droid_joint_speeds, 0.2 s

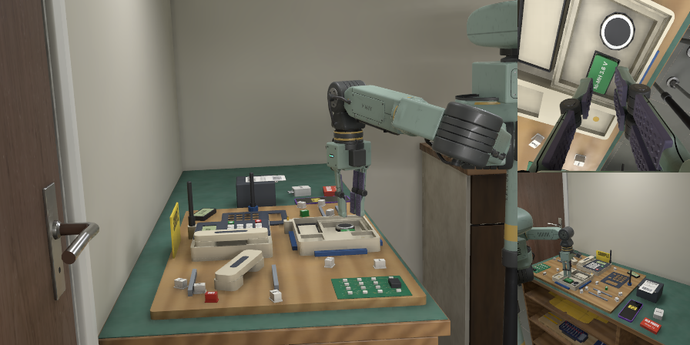R joints -70 99 70 138 69 96 -2, 527 -6 87, 0 0 -100, -93 -36 0, 24. Torso joints 596. Base. Camera 745 1412 436, -1 -98 -18, -100 2 -5

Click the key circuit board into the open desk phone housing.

[-0.70, 0.08, 0.01, -0.02, -0.07, -0.05, -1.06, 0.80, -0.001, 0.000, 0.000, 0.00]
